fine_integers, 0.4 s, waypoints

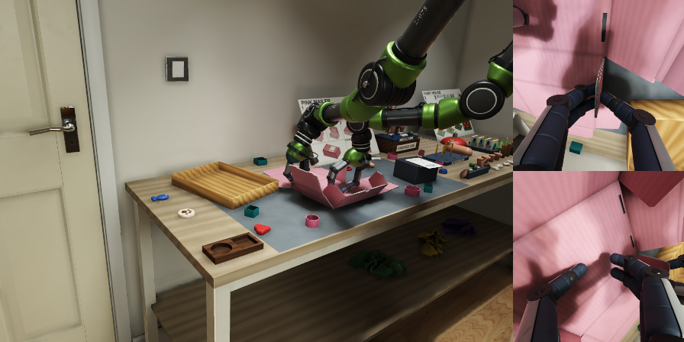R 550 4 831, 20 47 -86, 33 79 51, 33, tips 0 -26 145, 12 25 147, -12 24 147. L 654 109 842, 23 -16 -96, 1 99 -16, 0, tips 0 9 145, 12 -6 147, -12 -7 146. Base. Camera -257 910 1277, 78 -54 -32, -56 -83 3
55004,371,83136,5768,28761,7858,3317,0,-2568,14543,1151,2470,14703,-1151,2448,14692,65358,10918,84188,-122,29042,-2421,0,0,909,14517,1151,-638,14736,-1151,-689,14582,0,0,0

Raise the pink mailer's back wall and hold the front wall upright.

54804,226,82254,5607,28842,7960,5179,0,-4416,14803,1151,2480,14697,-1152,2459,14686,63821,10865,85422,-111,29050,-2415,7,0,106,14197,1151,245,14392,-1152,-257,14384,-16,-17,0
